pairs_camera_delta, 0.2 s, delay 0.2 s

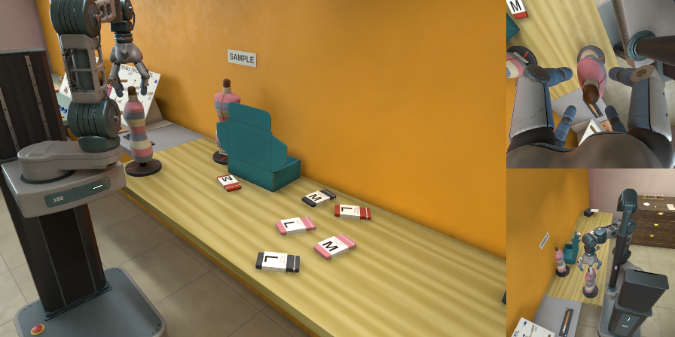R -433 -284 1309, 1 90 44, -88 -20 44, 90, tips 0 -54 157, 54 0 158, 0 54 157, -54 0 157. Base. Camera 634, -1 -90 -44

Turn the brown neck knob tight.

position x=+2 y=-11 z=-16 rotation rx=+0.0 ry=-0.5 rz=-0.2 grip=+1 thumb thumb_x=+0 thumb_y=+0 thumb_z=+0 index index_x=+0 index_y=+0 index_z=+0 middle middle_x=+0 middle_y=+0 middle_z=+0 ring ring_x=+0 ring_y=+0 ring_z=+0 | base forward=+0 left=+0 turn_left=+0.0
